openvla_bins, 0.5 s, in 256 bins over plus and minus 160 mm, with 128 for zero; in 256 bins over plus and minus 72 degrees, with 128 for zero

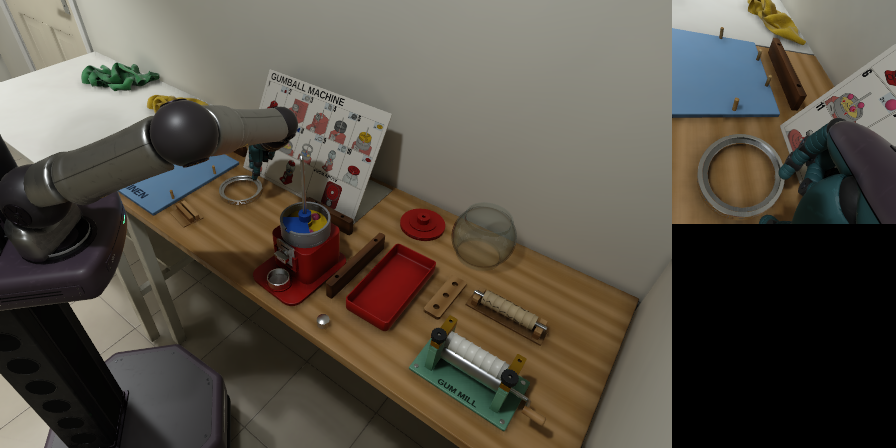R -219 -144 1228, -25 74 62, -27 -67 69, 22, tips 15 21 124, 15 73 126, 7 43 74, -10 40 66, -21 39 59. Base. Camera 823, 0 -74 -67

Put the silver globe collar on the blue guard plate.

94 138 171 128 128 128 58 128 128 128 128 128 128 128 128 128 128 128 128 128 128 128 128 128 128
